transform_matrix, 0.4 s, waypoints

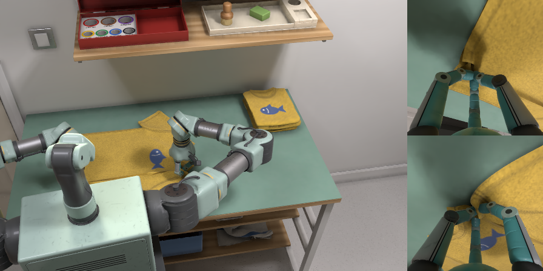R 450 -310 798, 0 0 -100, 9 100 0, 5, tips 0 -1 145, 13 8 143, -13 9 145. L 485 74 798, 0 0 -100, 82 -57 0, 0, tips 0 0 144, 7 -6 140, -7 -6 142. Base. Camera -563 -117 1993, 69 -19 -70, -25 -97 1
right matrix: -0.996 0.088 0.005 0.450 0.088 0.996 -0.002 -0.310 -0.005 -0.001 -1.000 0.798; gripper: 0.005; thumb: 0.000 -0.001 0.145; index: 0.013 0.008 0.143; middle: -0.013 0.009 0.145
left matrix: 0.573 0.820 0.003 0.485 0.820 -0.573 0.002 0.074 0.004 0.001 -1.000 0.798; gripper: 0.000; thumb: 0.000 0.000 0.144; index: 0.007 -0.006 0.140; middle: -0.007 -0.006 0.142
base: 0.000 0.000 0.000

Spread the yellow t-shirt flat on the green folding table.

right matrix: -0.995 0.088 0.043 0.455 0.088 0.996 -0.004 -0.312 -0.043 0.000 -0.999 0.825; gripper: 0.017; thumb: 0.000 0.021 0.128; index: -0.009 -0.005 0.128; middle: 0.016 -0.009 0.123
left matrix: 0.573 0.818 0.042 0.491 0.819 -0.574 0.000 0.073 0.024 0.034 -0.999 0.825; gripper: 0.014; thumb: 0.000 -0.019 0.130; index: -0.009 0.005 0.128; middle: 0.014 0.008 0.126
